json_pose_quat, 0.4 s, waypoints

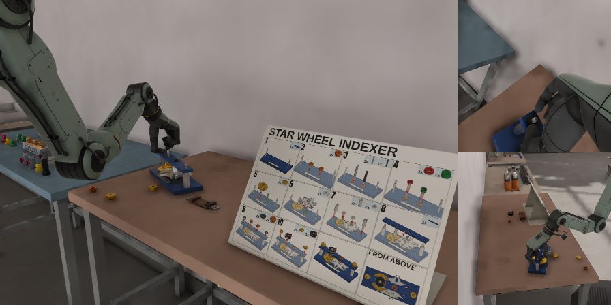R 537 431 80, 0 0 -100, 87 50 0, 15, tips 22 32 129, 23 80 131, 8 52 89, -13 48 79. Base. Camera 107 -821 442, 47 84 -27, 87 -49 -1
{"arm": {"position": [0.537, 0.431, 0.080], "rotation": [0.001, 0.501, 0.865, 0.000], "gripper": 0.015, "thumb": [0.022, 0.032, 0.129], "index": [0.023, 0.080, 0.131], "middle": [0.008, 0.052, 0.089], "ring": [-0.013, 0.048, 0.079]}, "base": [0.000, 0.000, 0.000]}

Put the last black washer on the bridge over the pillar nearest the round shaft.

{"arm": {"position": [0.537, 0.427, 0.098], "rotation": [0.001, 0.503, 0.864, 0.000], "gripper": 0.017, "thumb": [0.022, 0.030, 0.129], "index": [0.022, 0.082, 0.131], "ring": [-0.013, 0.048, 0.080]}}
